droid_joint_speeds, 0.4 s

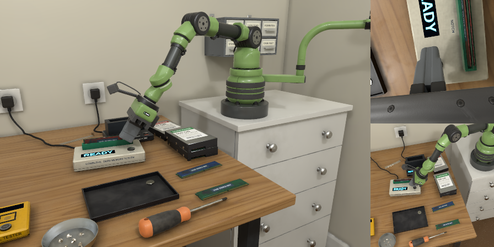R joints 30 76 70 -88 15 -80, 398 -278 76, 34 -46 -82, -80 -60 0, 0. Camera 1043 106 332, -91 -30 -29, -31 95 -1

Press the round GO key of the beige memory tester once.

[0.00, 0.15, -0.12, -0.10, 0.00, 0.10, 1.00]
